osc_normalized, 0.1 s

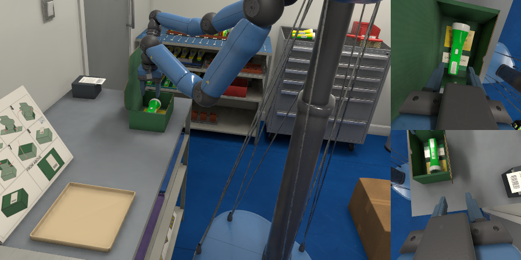R 677 -244 187, -9 57 -82, 96 25 8, 44. L 539 -9 139, 8 -19 -98, -97 -24 -3, 52. Base. Camera -105 1257 744, 28 -83 -48, -93 -36 7

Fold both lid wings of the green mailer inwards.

[0.000, 0.000, 0.000, 0.000, 0.000, 0.000, 0.06, -0.027, 0.124, 0.025, -0.062, -0.046, -0.004, -0.11, 0.000, 0.000, 0.000]
